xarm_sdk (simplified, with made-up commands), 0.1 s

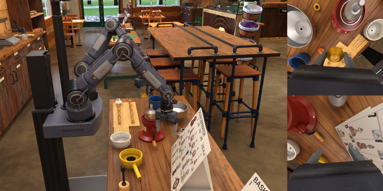R 522 -260 882, 1 0 -100, 80 -60 0, 89. L 438 89 960, -1 0 -100, -86 -52 0, 57. Base. Camera 272 -1530 1602, 9 93 -37, 99 -11 -2
right.set_servo_cartesian([522.0, -259.7, 882.2, 179.7, -0.1, 53.1])
right.set_gripper_position(686)
left.set_servo_cartesian([438.1, 89.3, 960.2, 179.8, 0.3, -58.9])
left.set_gripper_position(440)
base.move(0.0, 0.0, 0.0)

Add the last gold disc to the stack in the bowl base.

right.set_servo_cartesian([522.0, -259.6, 882.3, 179.8, -0.1, 53.1])
left.set_servo_cartesian([451.0, 25.7, 976.5, 179.8, 0.0, -58.9])
left.set_gripper_position(395)
base.move(-0.1, -0.2, 0.0)
